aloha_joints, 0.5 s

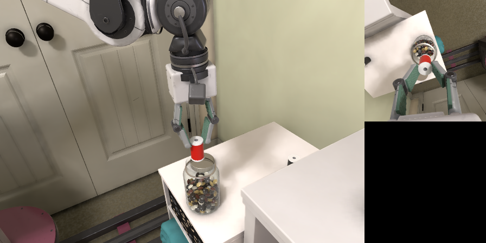R joints 36 47 120 0 90 -114, 658 -464 190, 0 0 -100, -98 22 0, 27. Torso joints 185. Camera 467 -852 509, 33 78 -54, 89 -45 -10
[0.636, 0.815, 2.099, -0.001, 1.575, -1.985, 0.21, 0.185]

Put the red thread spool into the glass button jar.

[0.636, 0.866, 2.152, -0.001, 1.574, -1.983, 0.14, 0.185]
